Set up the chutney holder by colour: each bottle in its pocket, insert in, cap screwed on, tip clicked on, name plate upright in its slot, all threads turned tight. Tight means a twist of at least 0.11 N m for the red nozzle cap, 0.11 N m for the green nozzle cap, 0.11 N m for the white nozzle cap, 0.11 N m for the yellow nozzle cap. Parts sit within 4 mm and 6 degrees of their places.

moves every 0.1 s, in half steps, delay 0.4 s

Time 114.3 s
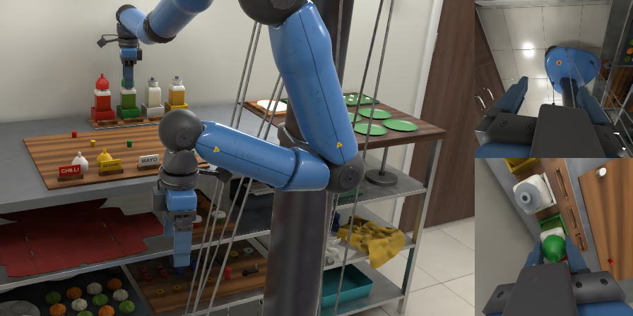C522 R416639736500600501526501403043e453575664 L482645482500600500473500596094e557608503

R501500502500494500500
R501500502500460500500
R500500500500422500500
R500500500500402500500
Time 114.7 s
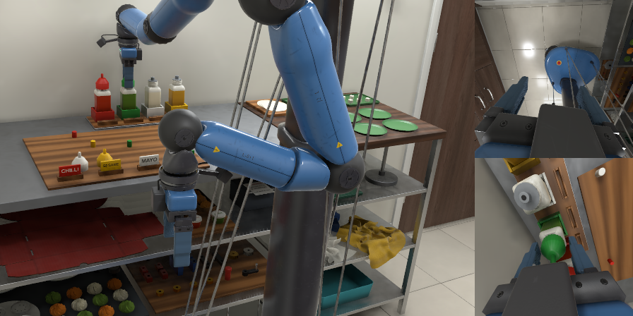C522 R416639735500600500526500403056e453575664 L482645482500600500473500596094e557608503

R500498500500394500500
R500498500500392500500
R500500500500392500500
R500500500500392500500
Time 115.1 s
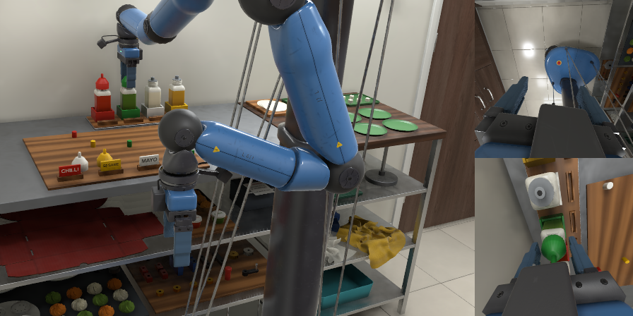C522 R417639736500600500561500421056e453575664 L482645482500600500473500596094e557608503

R500498500500392500500
R500498500500390500500
R499500498500390500500
R499500498500392500500
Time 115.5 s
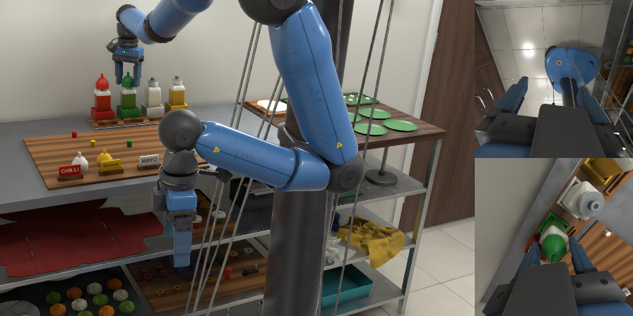C522 R417639736500600500600500491056e453574664 L482645482500600500473500596094e557608503

R500500500500392500500
R500498500500396500500
R500498500500410500500
R500500500501444502500
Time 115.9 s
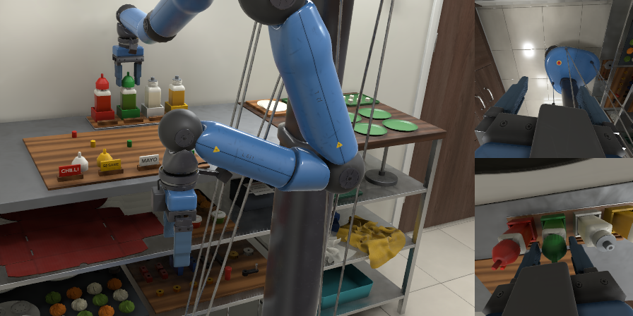C522 R416639736500600500574501568056e452574665 L482645482500600500473500596094e557608503

hold
hold
R500498500500500500484
hold
